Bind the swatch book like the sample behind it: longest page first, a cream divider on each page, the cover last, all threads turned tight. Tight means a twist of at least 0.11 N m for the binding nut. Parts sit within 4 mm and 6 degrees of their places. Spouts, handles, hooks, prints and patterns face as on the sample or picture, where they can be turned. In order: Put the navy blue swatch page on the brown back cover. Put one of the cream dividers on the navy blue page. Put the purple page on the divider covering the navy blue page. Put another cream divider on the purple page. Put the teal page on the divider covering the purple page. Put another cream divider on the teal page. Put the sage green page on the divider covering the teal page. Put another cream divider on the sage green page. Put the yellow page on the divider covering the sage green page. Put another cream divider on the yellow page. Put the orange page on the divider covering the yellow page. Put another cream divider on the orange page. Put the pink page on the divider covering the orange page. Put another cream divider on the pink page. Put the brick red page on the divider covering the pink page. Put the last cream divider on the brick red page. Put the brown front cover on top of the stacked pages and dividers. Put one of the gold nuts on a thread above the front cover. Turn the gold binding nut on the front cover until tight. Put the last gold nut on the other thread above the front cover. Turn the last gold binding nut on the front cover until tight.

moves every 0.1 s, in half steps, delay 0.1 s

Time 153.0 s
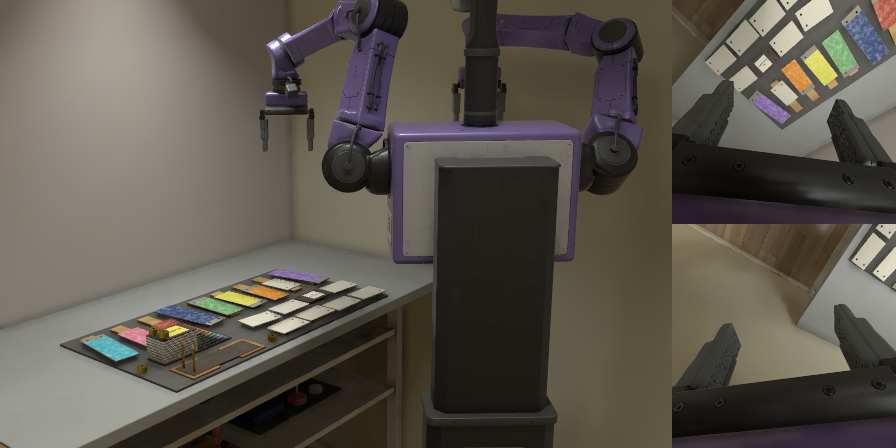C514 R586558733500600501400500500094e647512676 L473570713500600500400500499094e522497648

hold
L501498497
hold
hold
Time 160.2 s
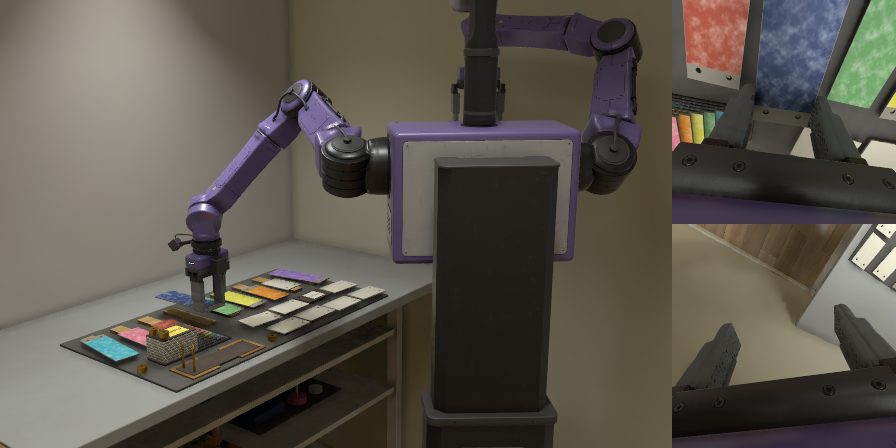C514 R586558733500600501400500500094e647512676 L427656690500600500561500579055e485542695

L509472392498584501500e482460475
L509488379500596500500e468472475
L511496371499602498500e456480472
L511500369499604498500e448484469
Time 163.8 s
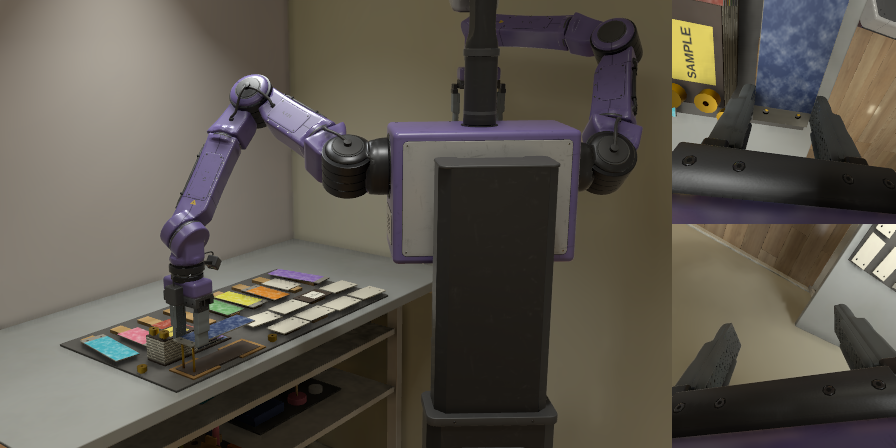C514 R586558733500600501400500500094e647512676 L427653628500600500578500437055e459538677

L502514499
L500514500
L500514500e495514503
L500514500e494516501
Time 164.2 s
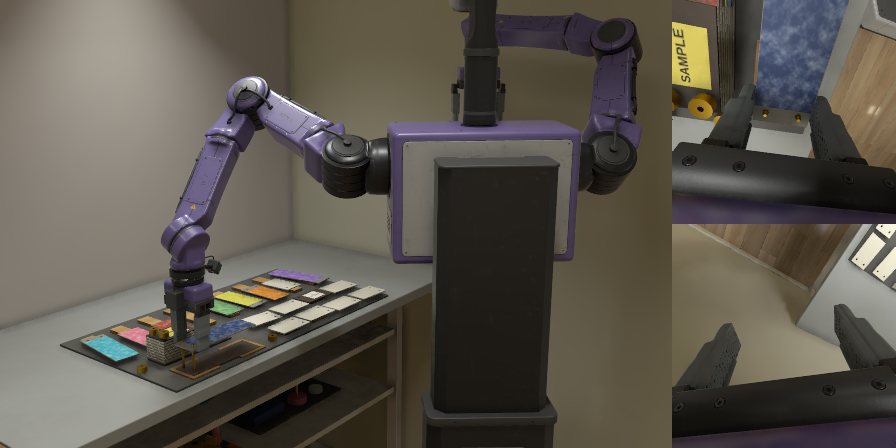C514 R586558733500600501400500500094e647512676 L427656628500600500578500438055e458539677

L500514500
L500514500
L500514500
L500514500
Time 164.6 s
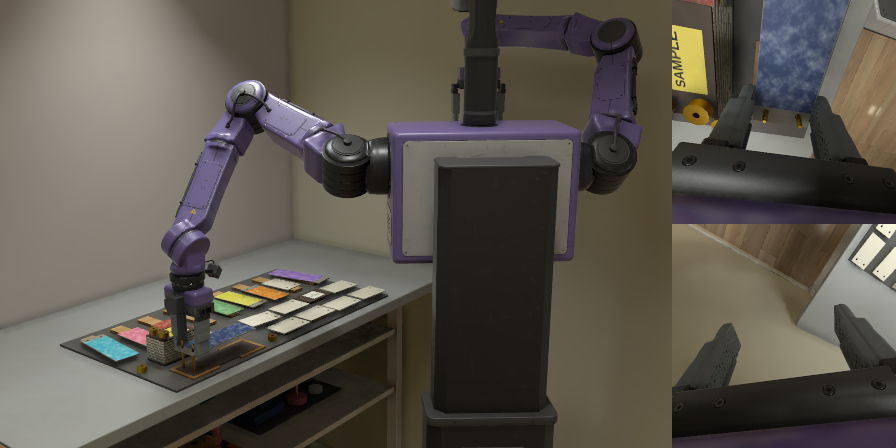C514 R586558733500600501400500500094e647512676 L427658628500600500578500437055e457541677

L500514500
L500514500
L500514500
L500514500
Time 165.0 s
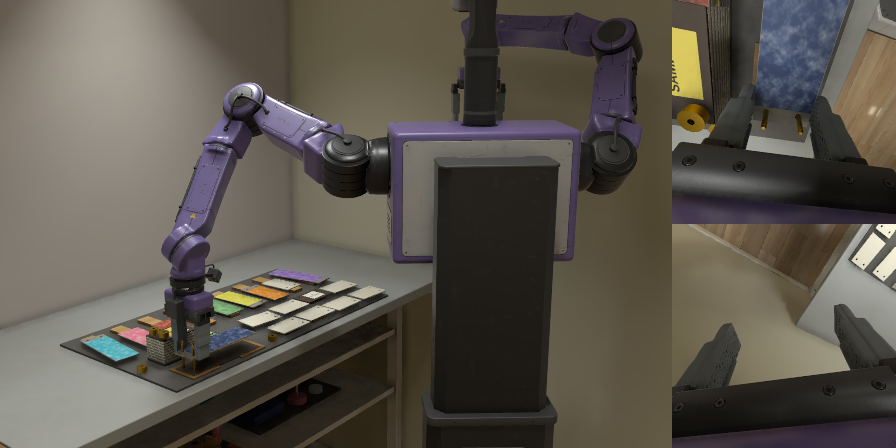C514 R586558733500600501400500500094e647512676 L427660628500600500578500437055e456543676

L500514500
L500514500
L500514500
L500514500
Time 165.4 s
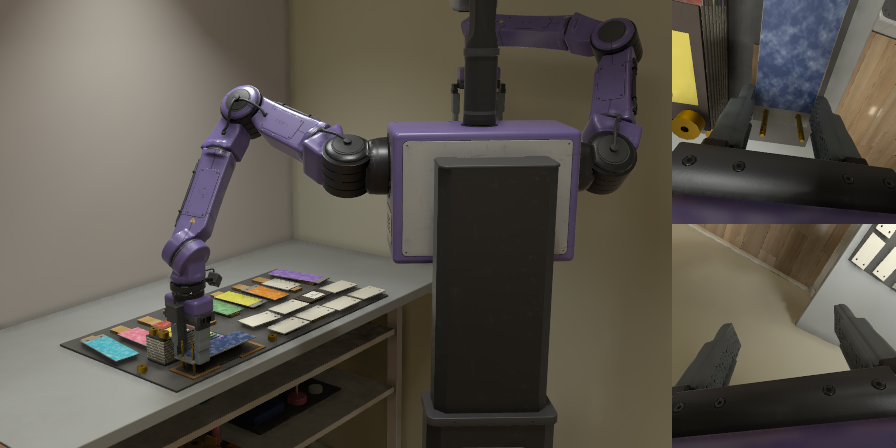C514 R586558733500600501400500500094e647512676 L427663628500600500578500438055e454544675

L502514499
L502516499
L500516500
L500514500
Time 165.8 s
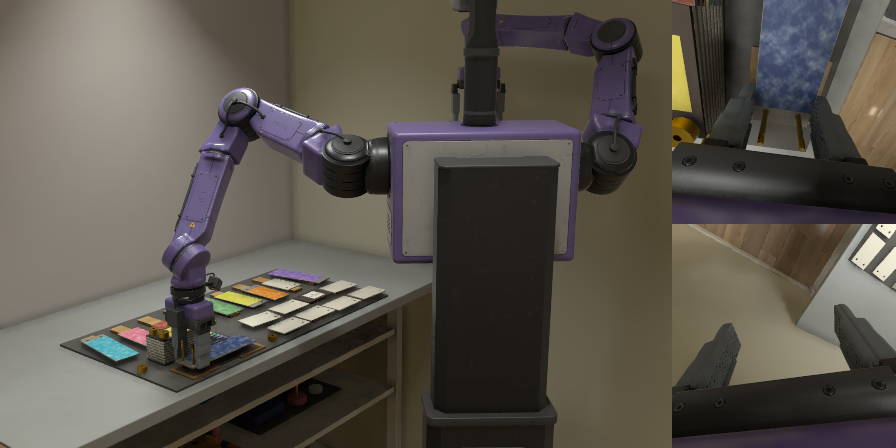C514 R586558733500600501400500500094e647512676 L427665628500600500578500438055e453545675

L500512500500500500510
L500510500500500500509
hold
hold
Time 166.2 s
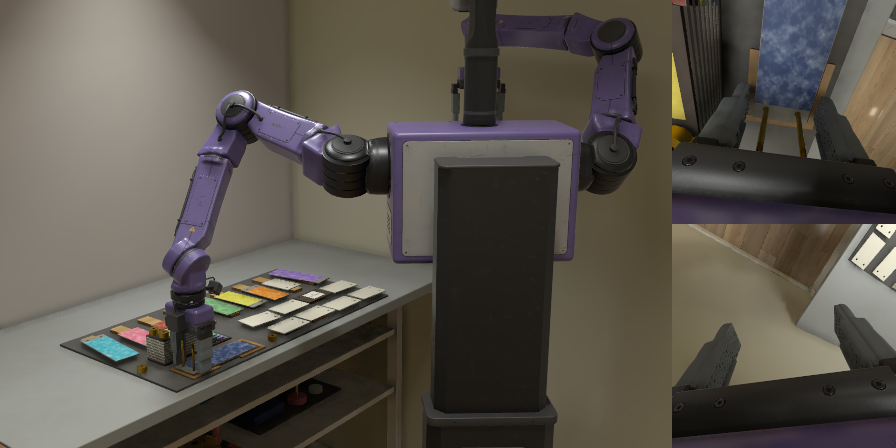C514 R586558733500600501400500500094e647512676 L427667628500600500578500438064e452546674

hold
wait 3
L502488499
L502472499
L502444499
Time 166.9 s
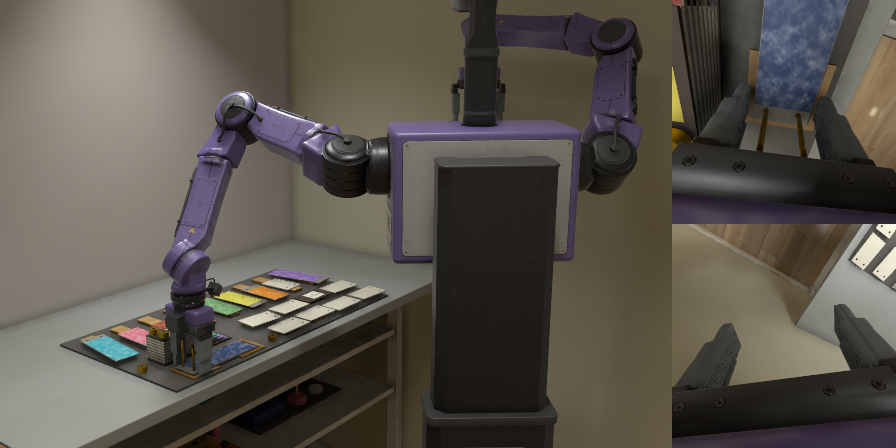C514 R586558733500600501400500500094e647512676 L427667628500600500578500438064e452547674

L500420500e540458525
L501406502500502500500
L502406504500506500500
L504426514500516500500
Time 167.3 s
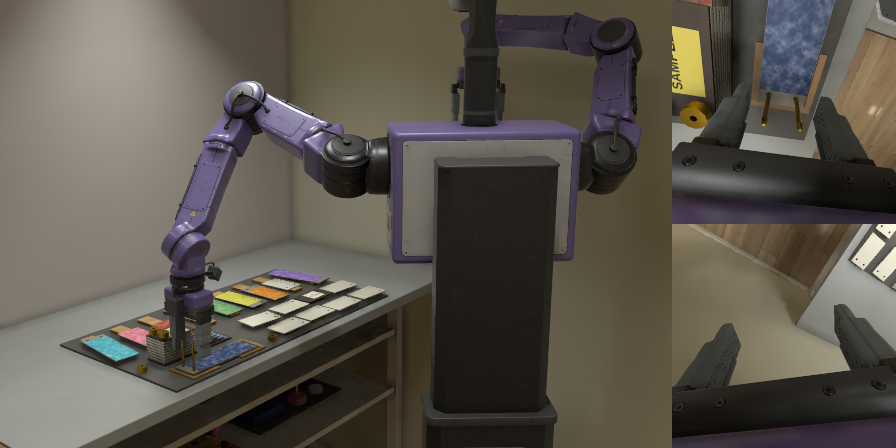C514 R586558733500600501400500500094e647512676 L427657628500600500578500437064e457541677

L507452525499532498500
L512476545499554498500e548486531
L516490559499574498500e552492535
L521496574500590500500e560496538
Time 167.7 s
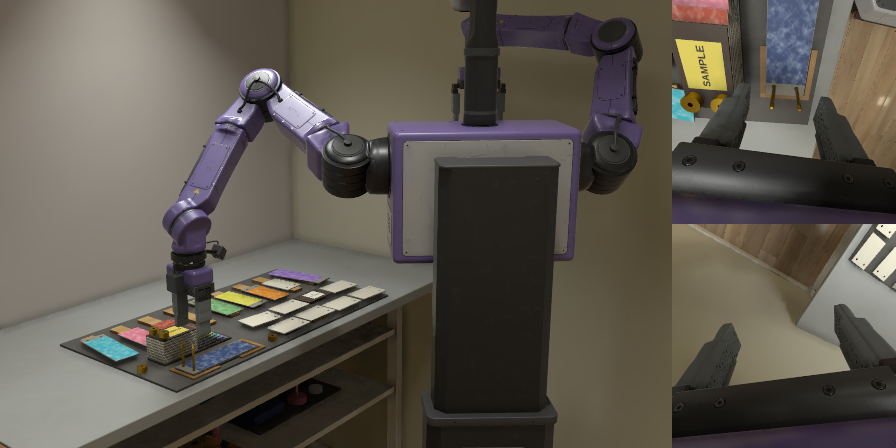C514 R586558733500600501400500500094e647512676 L428647631500600500568500427064e465535681

L525498581500600500500e564498538
L526500585500606500500e569498538
L526504585500608500500e568500537
L529508586500608500500e565506531
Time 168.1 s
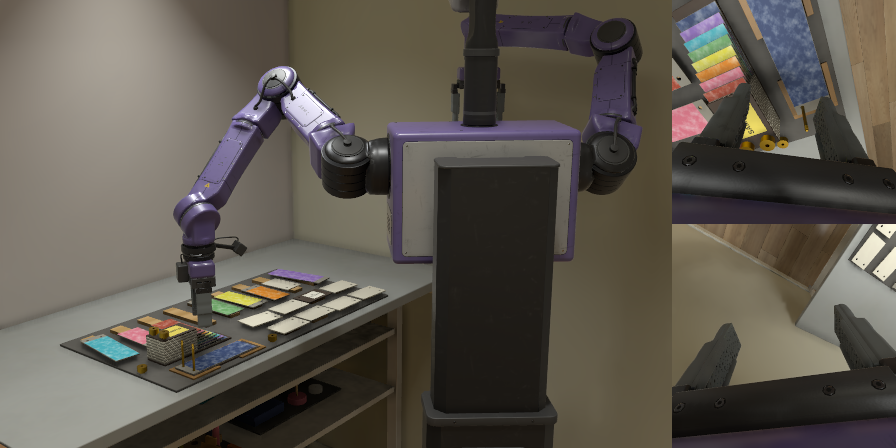C514 R586558733500600501400500500094e647512676 L431647643500600500524500403064e474535687

L531512585500608500500e567506530
L533518584500608500500e566510529
L535520583500608500500e566514527
L538522582501608497500e566518527
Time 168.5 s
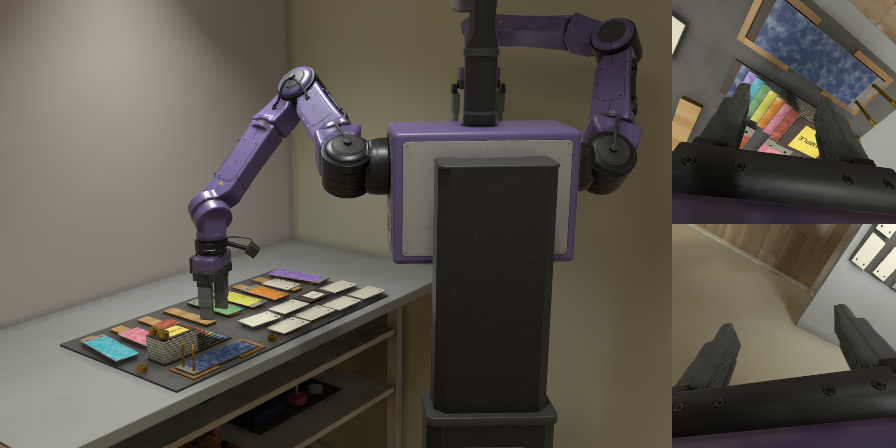C514 R586558733500600501400500500094e647512676 L436649656499600500466499406064e485535692

L540522581501610497500
L542524580501610497500
L542524580500610500500e568520517
L545524578500608500500e569524516
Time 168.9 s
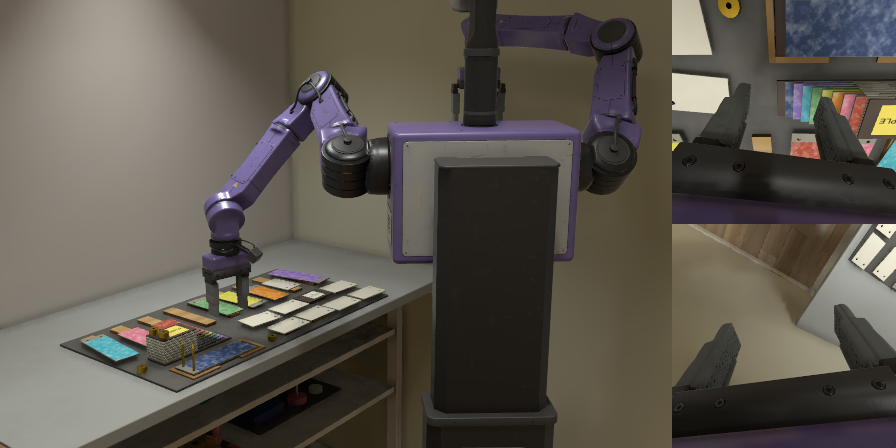C514 R586558733500600501400500500094e647512676 L441652667500600500424500435064e495538696

L547524577500608500500e573526514
L549524576502608499500e571526511
L551524576502608499500
L550524574502606499500
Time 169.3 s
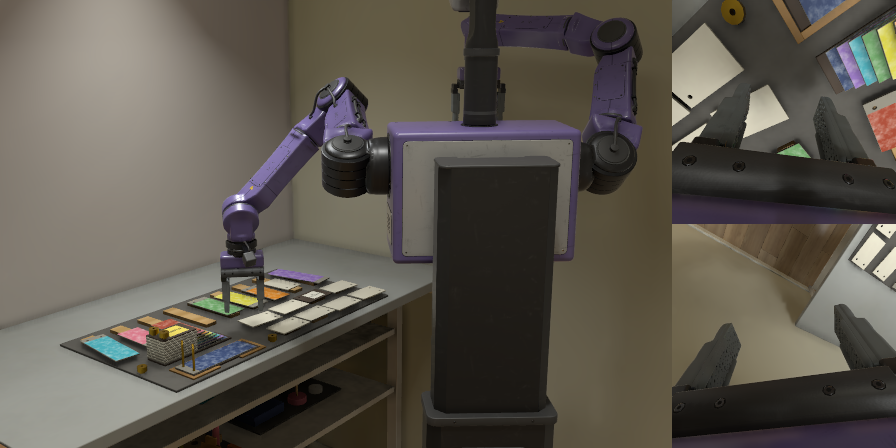C514 R586558733500600501400500500094e647512676 L449656681500600499400500496064e506542698

L551524571500604500500e548510499
L545522563500592500500e530500497
L538518553500576500500e509488496
L527514538500554500500e503488496
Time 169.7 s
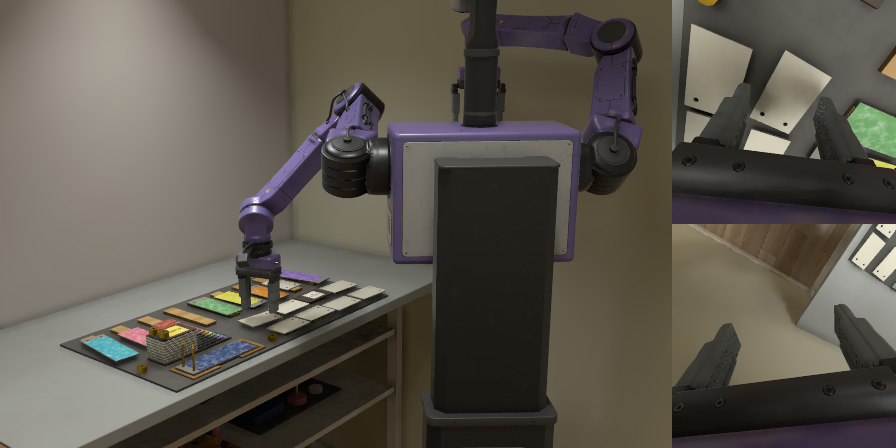C514 R586558733500600501400500500094e647512676 L457660692500600500413500550064e515544698

L515510524500534500500
L508506512500518500500
hold
hold
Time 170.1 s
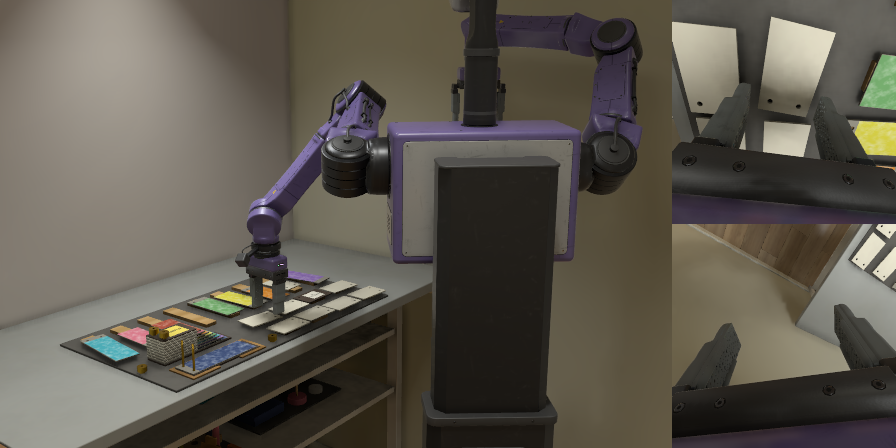C514 R586558733500600501400500500094e647512676 L460662697500600499428500569064e515543698

hold
hold
L498506501
L496512500502502499500
L496522500
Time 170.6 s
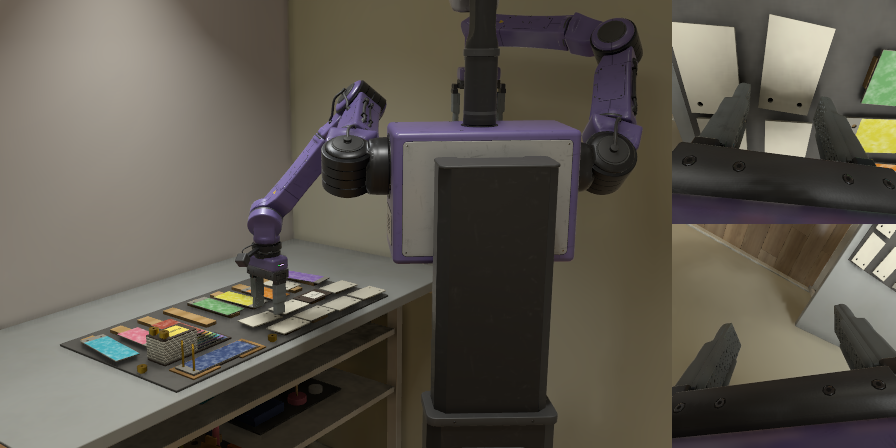C514 R586558733500600501400500500094e647512676 L460662698500600500429500570064e515543698

L496526500
L498524501
L498516501
hold
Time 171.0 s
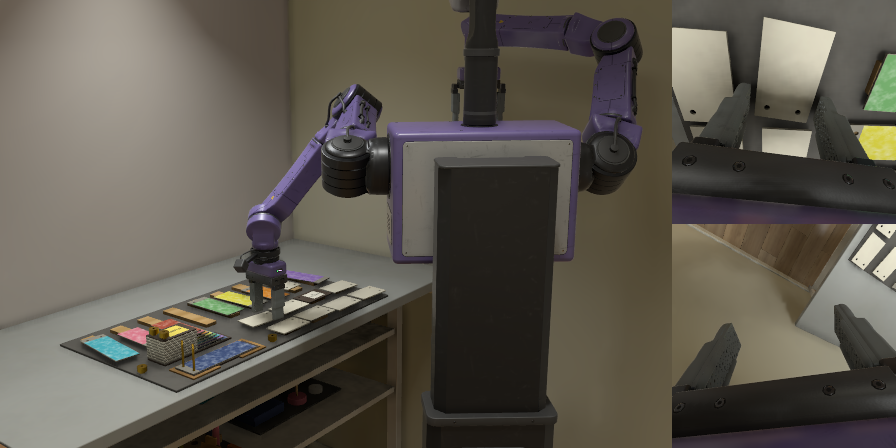C514 R586558733500600501400500500094e647512676 L459665698500600500429500571064e513546699

hold
hold
L502500499500500500484
hold
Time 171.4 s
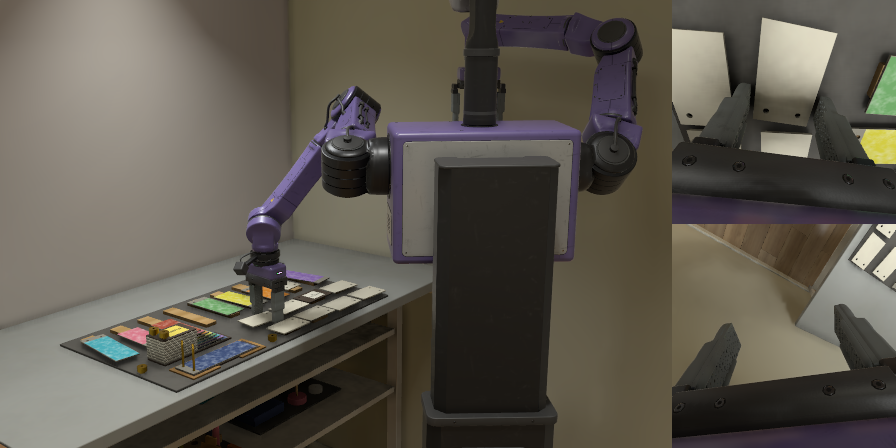C514 R586558733500600501400500500094e647512676 L459666698500600500429500571064e512546699

hold
L500500500
L500500500500500500492
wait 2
L500490500
L500478500
L500462500
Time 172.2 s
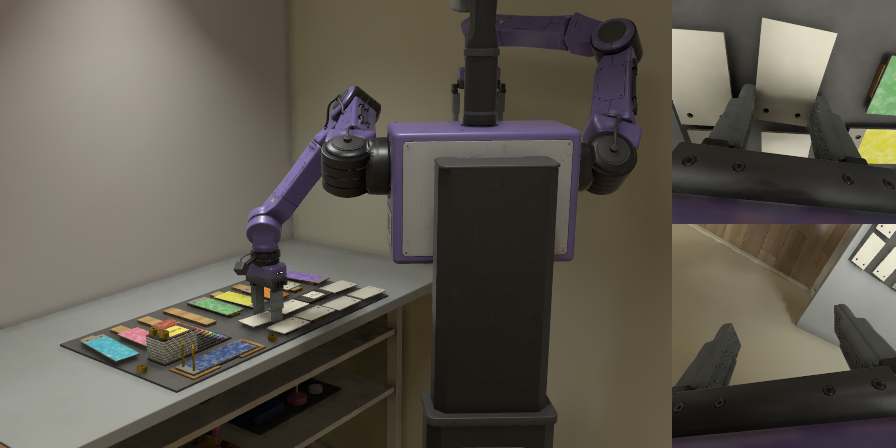C514 R586558733500600501400500500094e647512676 L460666698500600500429500571055e512546699

L498454496500496500500e519472489
L495456489500486500500
L489468481498472501500
L480478467500454500500
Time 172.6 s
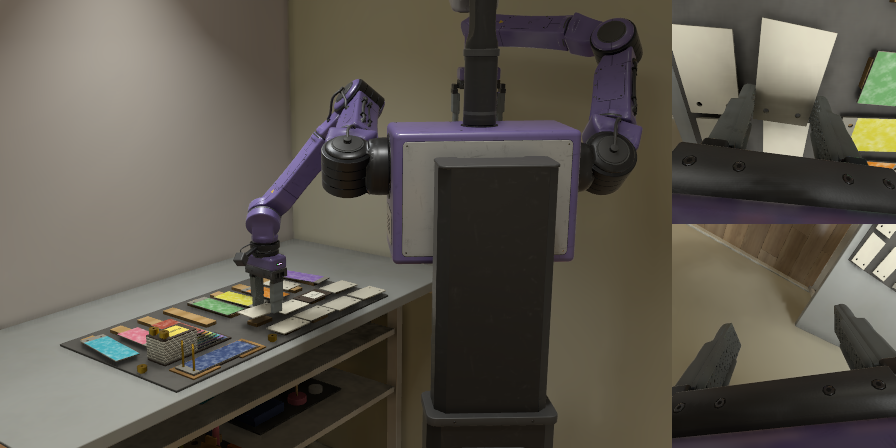C514 R586558733500600501400500500094e647512676 L459660697500600500428500570055e515542698

L470484454500436500500
L463484440500418500500e456480496
L460486433500406500500e449484495
L457486427498400501500e445486495
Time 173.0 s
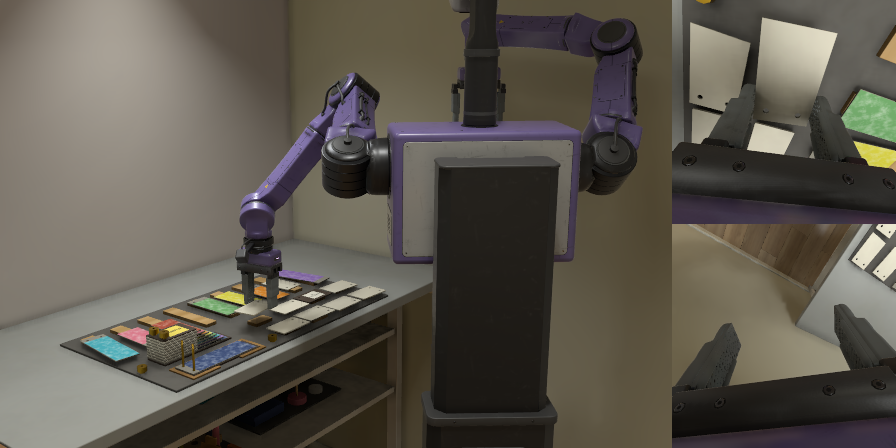C514 R586558733500600501400500500094e647512676 L456657693500600500414500550055e510539697

L457486427500398500500e438482491
L458486425500396500500e438484489
L458486425500396500500e437486488
L460486424500396500500e438486485
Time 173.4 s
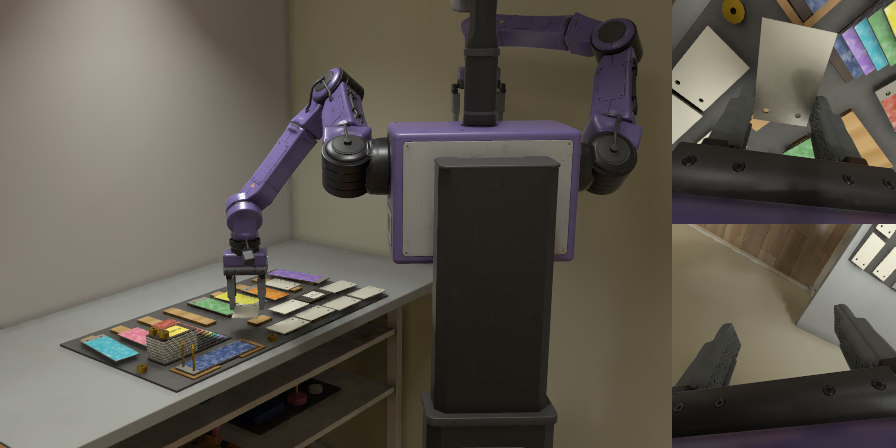C514 R586558733500600501400500500094e647512676 L449655680500600500400500492055e501536696

L462486423500396500500e437486483
L462486423498396501500e438488480
L464486422498396501500e439488478
L465486421500396500500e438490476
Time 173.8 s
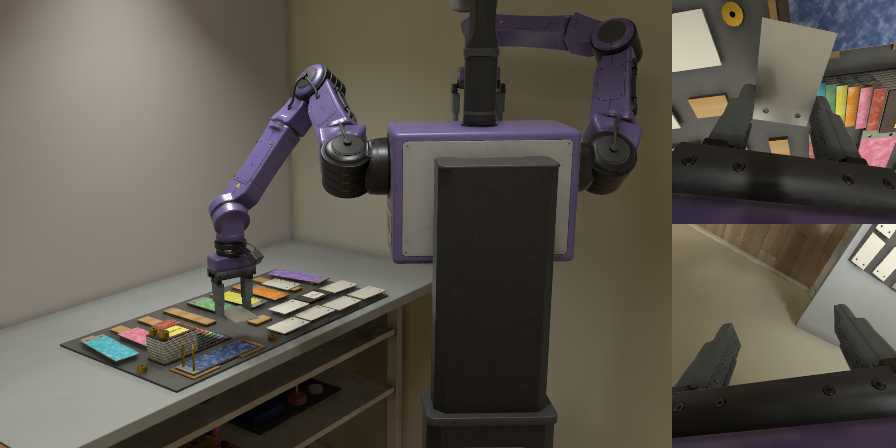C514 R586558733500600501400500500094e647512676 L443653668500600500420500440055e491534693

L467486420500396500500e439492473
L467486420500396500500e441492473
L469486420500396500500e442494470
L469484420500396500500e444494469
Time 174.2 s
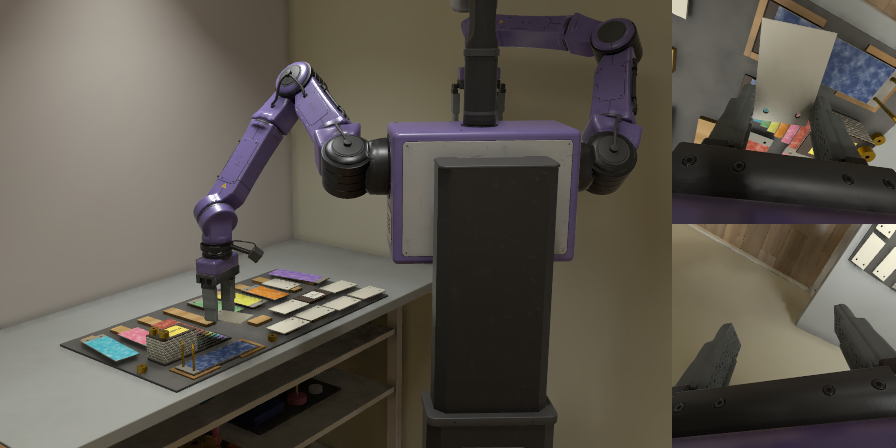C514 R586558733500600501400500500094e647512676 L437650656500600500465500406055e482532689

L471486419500396500500e444498469
L473486418500396500500e445500466
L473490418500398500500e445502466
L474494421500402500500
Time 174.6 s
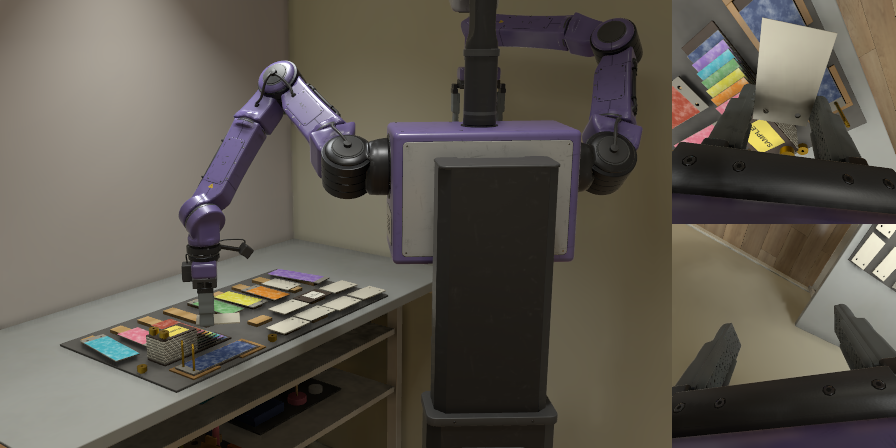C514 R586558733500600501400500500094e647512676 L432648644500600500520500402055e473532684

L477500427498408501500
L480508439498422501500
L484514452498438501500
L490518469500460500500
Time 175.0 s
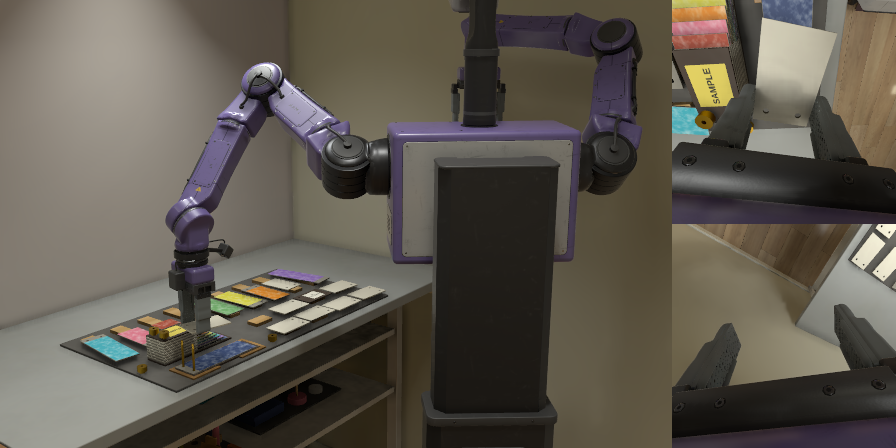C514 R586558733500600501400500500094e647512676 L429648632500600500566500424055e464533678

L494518483500478500500
L499516494
L501512497
hold
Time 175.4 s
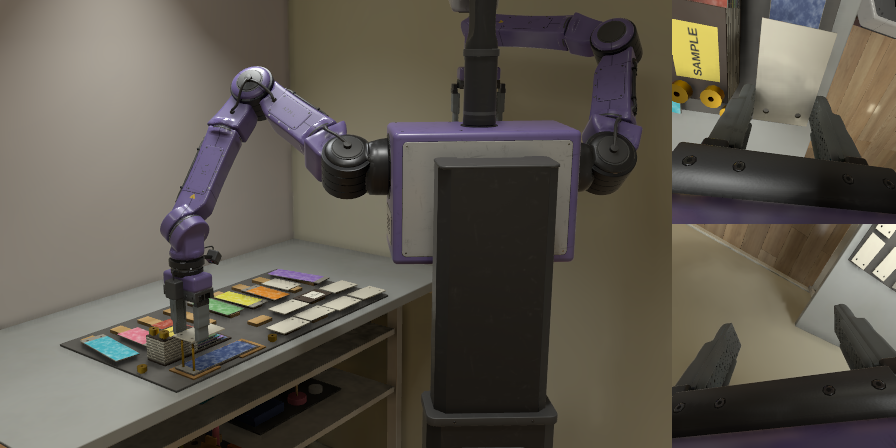C514 R586558733500600501400500500094e647512676 L427651628500600500578500437055e460534675

hold
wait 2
L500502500
L500506500
L500508500
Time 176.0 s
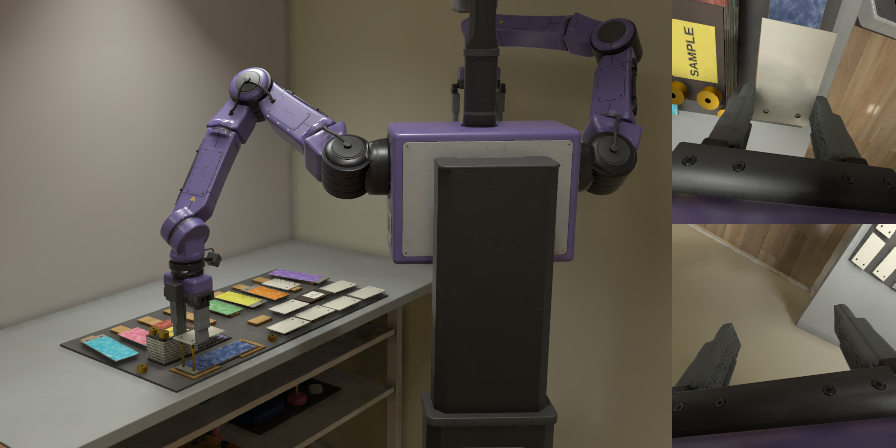C514 R586558733500600501400500500094e647512676 L427652628500600500578500437055e459535675

L500510500
L500512500
L500512500e494512501
L500514500
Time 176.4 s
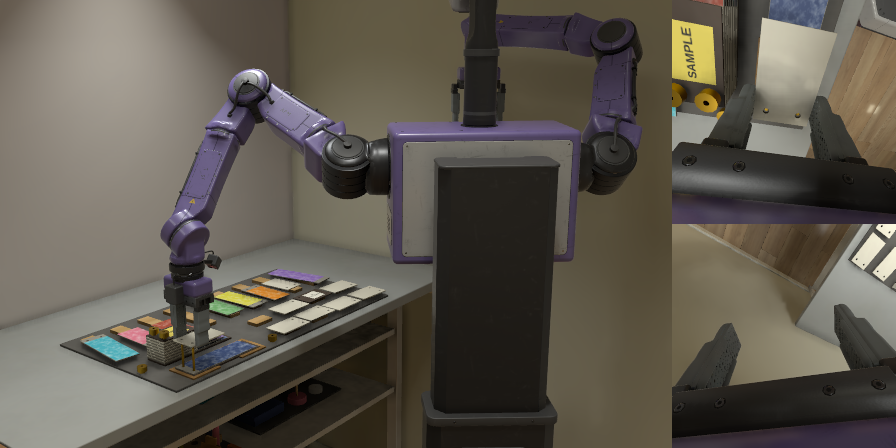C514 R586558733500600501400500500094e647512676 L427653628500600500578500437055e458535675

L500514500
L500514500
L500514500
L500500500
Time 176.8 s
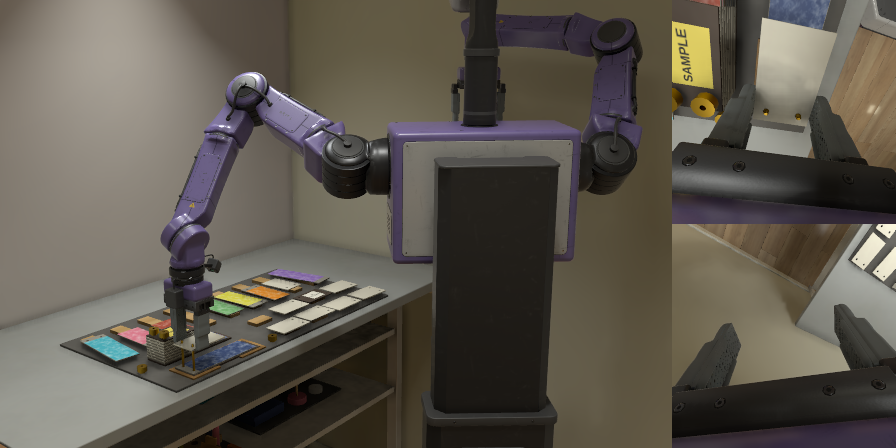C514 R586558733500600501400500500094e647512676 L427655628500600500578500437055e457537675

hold
hold
hold
hold
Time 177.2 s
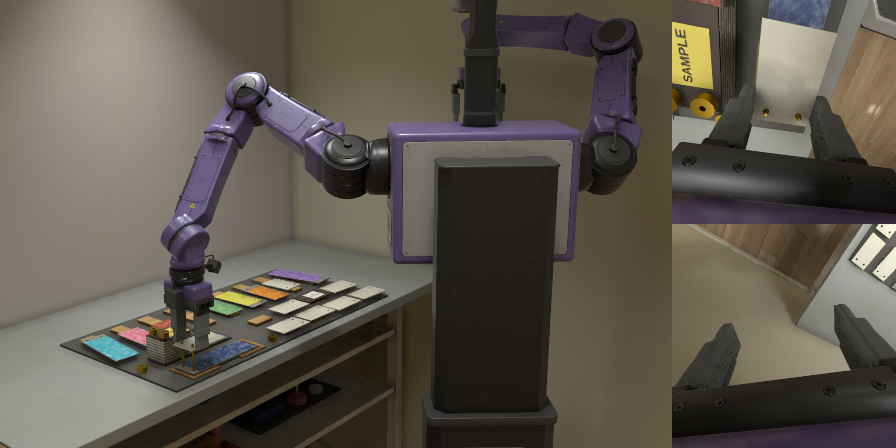C514 R586558733500600501400500500094e647512676 L427655628500600500578500437055e457537675

hold
L502500499
L500506500
L500510500
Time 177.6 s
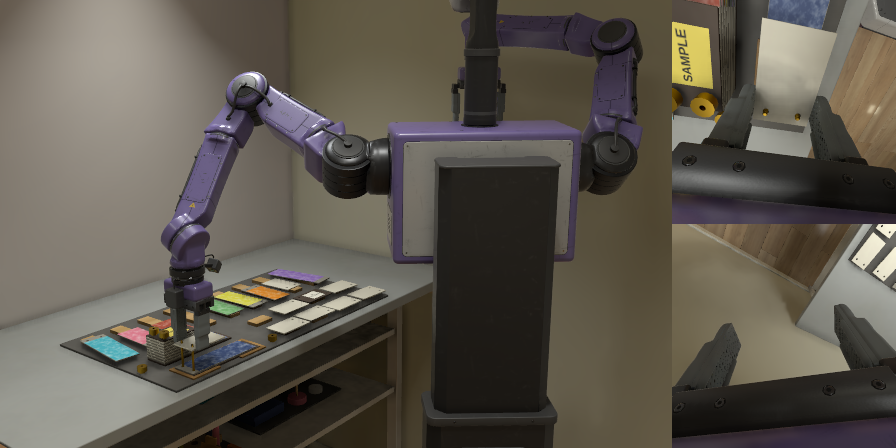C514 R586558733500600501400500500094e647512676 L427655628500600500578500437055e457537675

L500514500
L502514499
L502514499
L500514500
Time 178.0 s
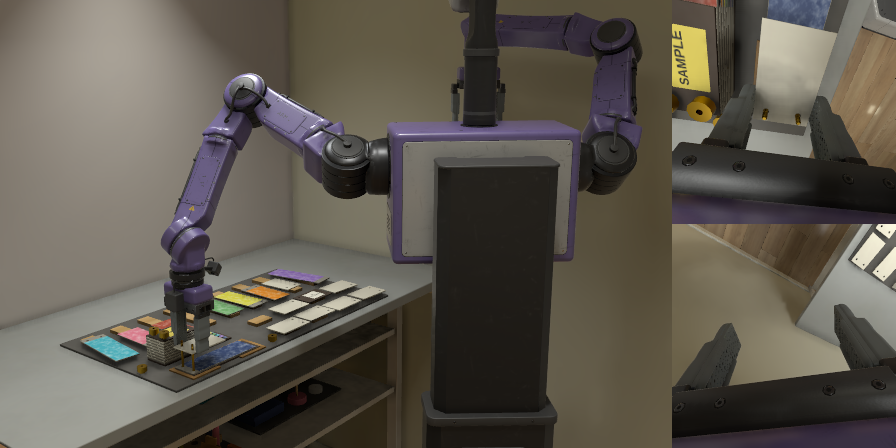C514 R586558733500600501400500500094e647512676 L427657628500600500578500437055e456538674

L500514500
L500514500
L500514500
L500514500
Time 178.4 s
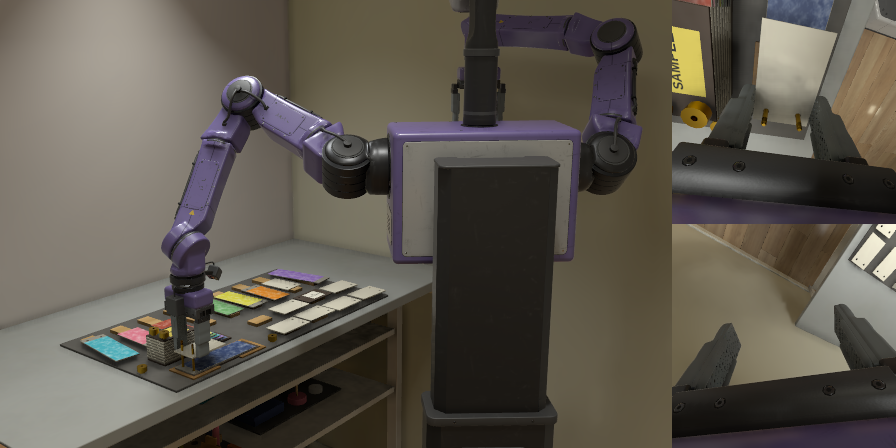C514 R586558733500600501400500500094e647512676 L427659628500600500578500437055e455539673

L500514500
L500514500
L500514500
L500514500
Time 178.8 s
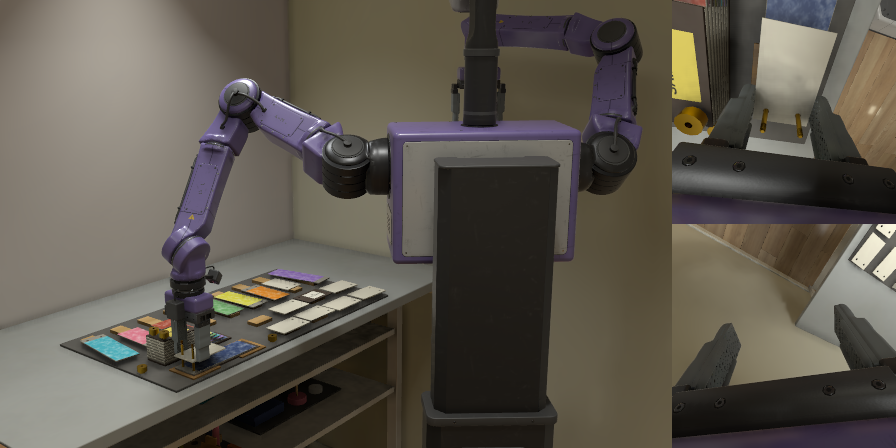C514 R586558733500600501400500500094e647512676 L427661628500600500578500437055e454540673

L500514500
L500514500
L502514499
L502514499
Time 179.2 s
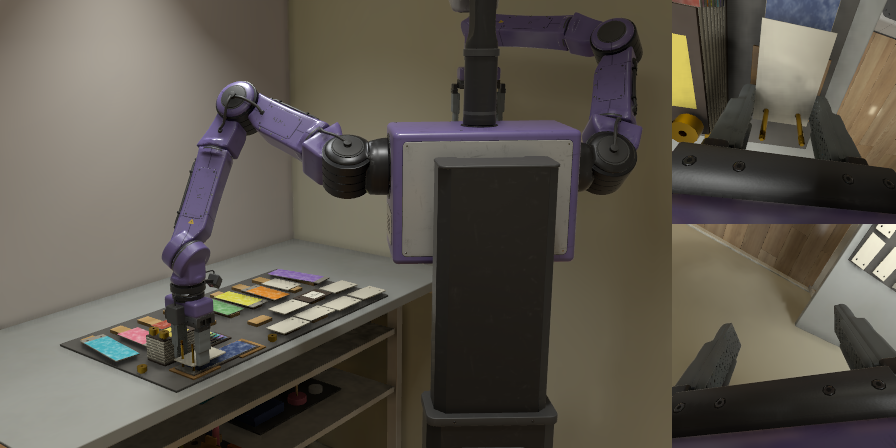C514 R586558733500600501400500500094e647512676 L427663628500600500578500437055e453541672

L502516499
L500514500500500500510
L500508500500500500509
hold
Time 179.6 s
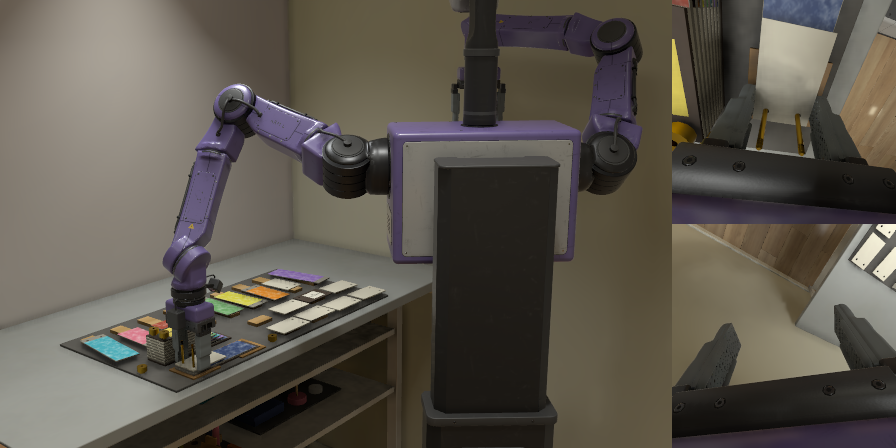C514 R586558733500600501400500500094e647512676 L427666628500600500578500437064e451543671

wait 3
L500490500
L500476500
L500448500e529472520
L500422500e543458526
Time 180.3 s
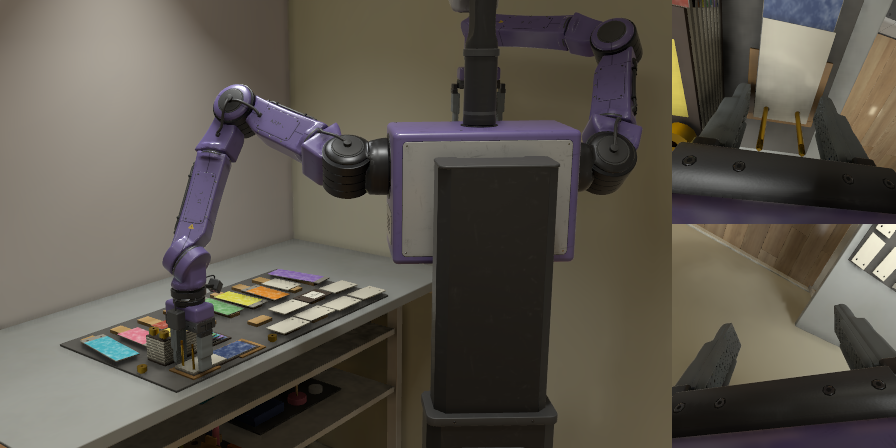C514 R586558733500600501400500500094e647512676 L427665628500600500578500437064e452542671

L504410503e551452529
L504410509500502500500e555450527
L509430529500508500500e558456530
L516454552500514500500e562466533
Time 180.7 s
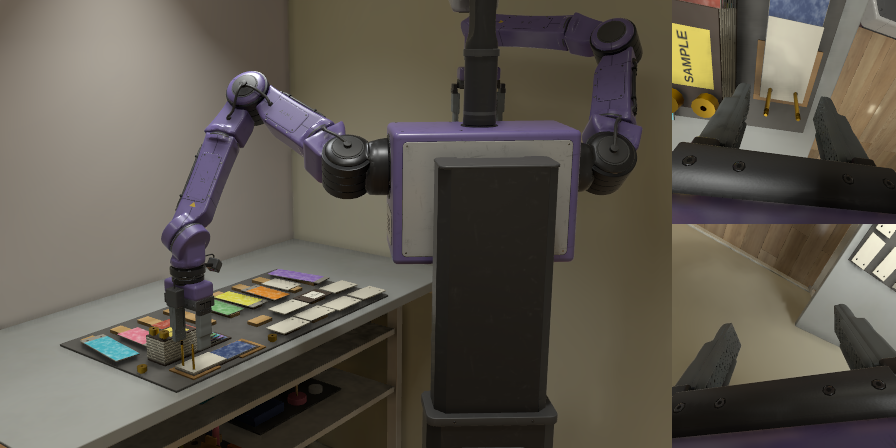C514 R586558733500600501400500500094e647512676 L427653628500600500578500437064e459536675

L525476587500524500500e572472541
L535490618500532500500e586476548
L544496645499540498500e601478550
L550500660500544500500e611482548
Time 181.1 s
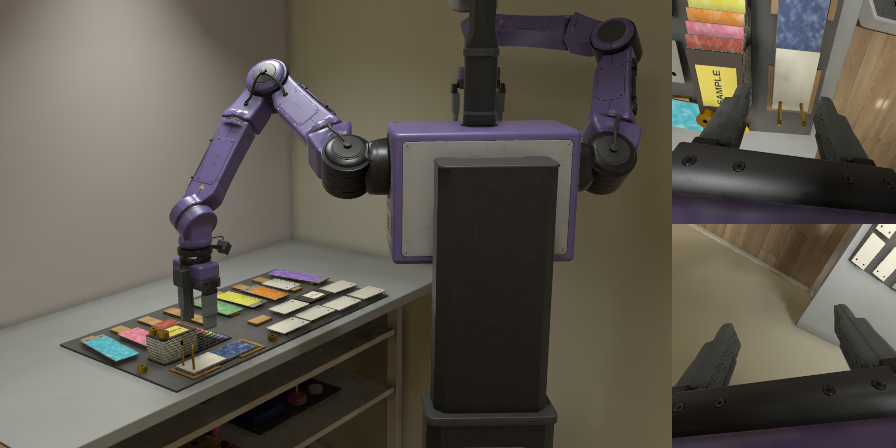C514 R586558733500600501400500500094e647512676 L430647639499600500571500429064e470530681

L554502667500548500500e615488543
L557504670502548499500e613494538
L559508669502548499500e607502531
L562512670502548499500e599510527
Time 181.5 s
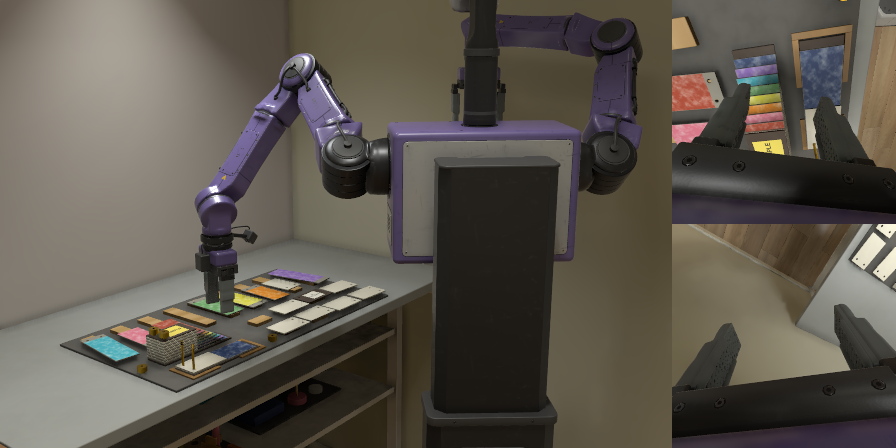C514 R586558733500600501400500500094e647512676 L438647664499600499552500414064e487528689

L564516669499548498500e591520524
L567520667499548498500e584526523
L569522666502548499500e576534522
L573524665502548499500e568538519
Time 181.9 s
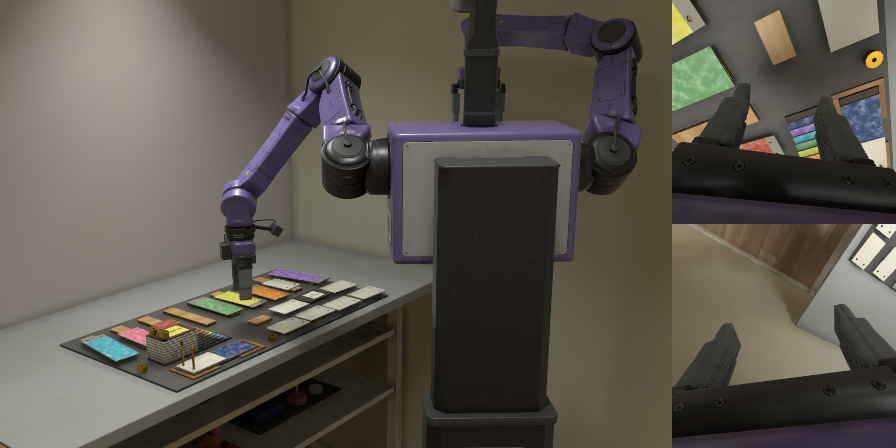C514 R586558733500600501400500500094e647512676 L448649691500600499528499404064e503531693

L576524663502548499500e563544517
L578524662502548499500e554548517
L582524661502548499500e545552516
L584524660502548499500e525546515
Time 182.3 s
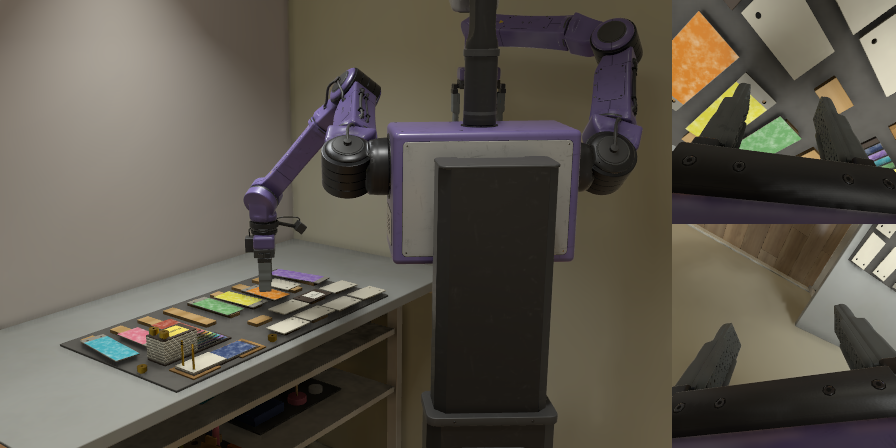C514 R586558733500600501400500500094e647512676 L458653713500600499505499400064e513537696

L585524659502548499500
L584522657502548499500
L584522655502548499500
L583522649502546499500
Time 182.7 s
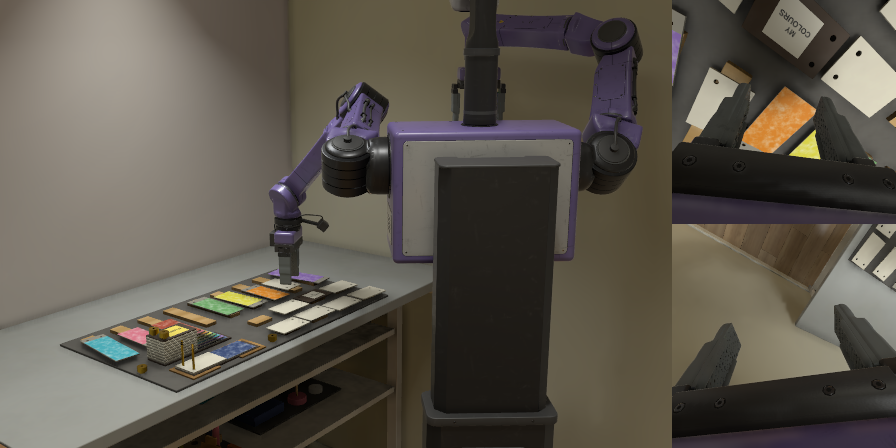C514 R586558733500600501400500500094e647512676 L472657741500600499476499403064e517546698

L574520631502540499500
L561518606503532501500
L541512574503522501500
L524508546503514501500
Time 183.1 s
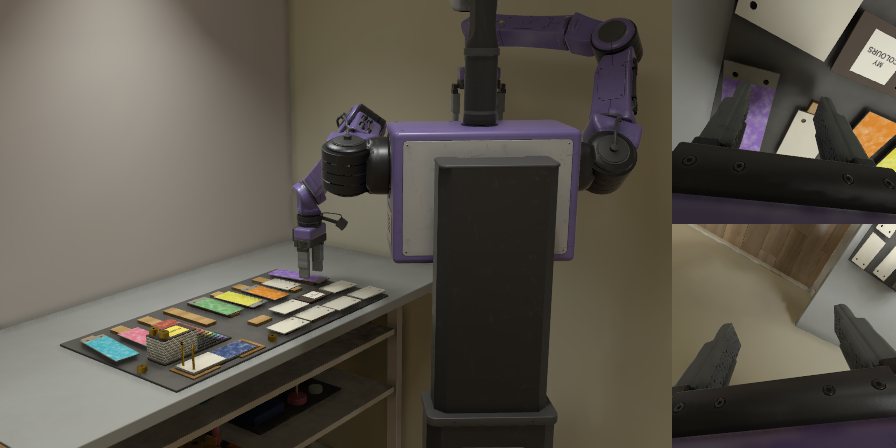C514 R586558733500600501400500500094e647512676 L485660763500600499455499411064e515558701

L509504524
L503502512500504500500
hold
hold
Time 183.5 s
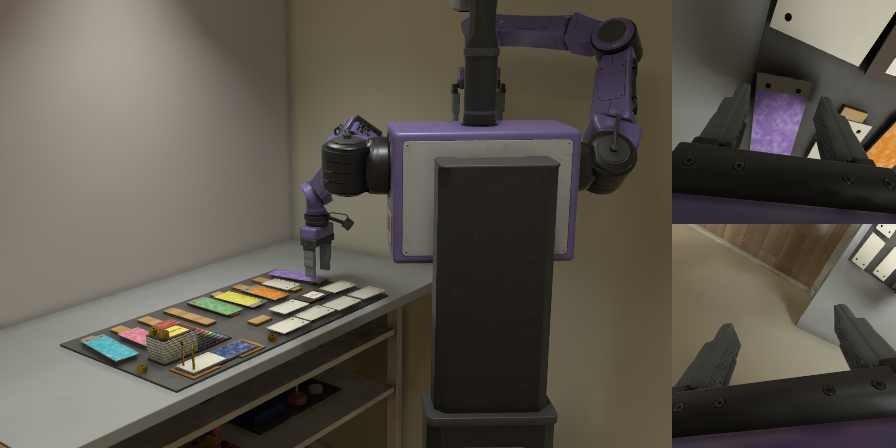C514 R586558733500600501400500500094e647512676 L488661768500600500449500414064e514563701

hold
hold
L498506501
L498512501
L499522503
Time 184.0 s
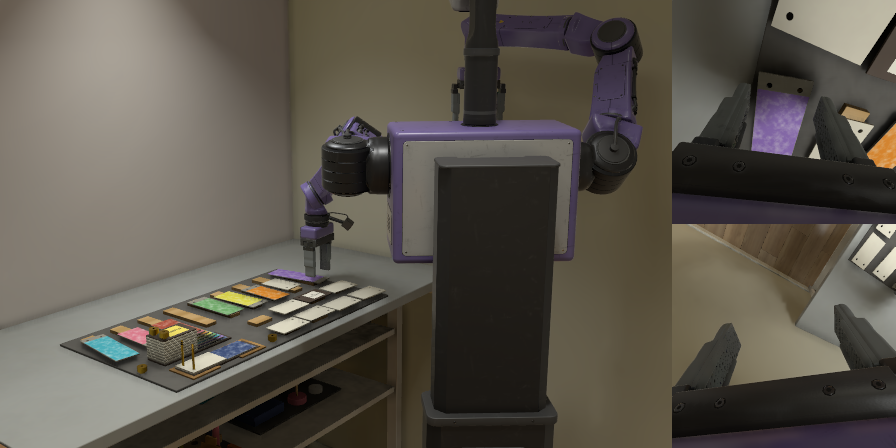C514 R586558733500600501400500500094e647512676 L488662769500600500449500414064e513563702

L498528501
L499526503
L498518501
L500510500
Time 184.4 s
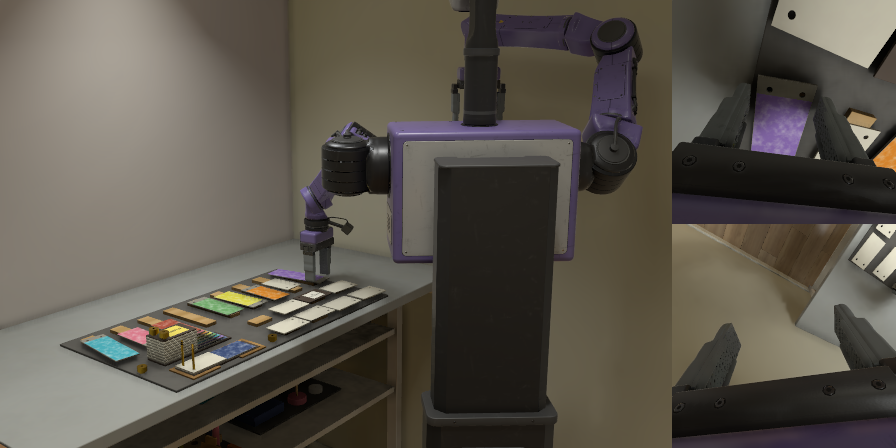C514 R586558733500600501400500500094e647512676 L488665769500600500449499414064e512567702

hold
hold
L500500500500500500484
hold
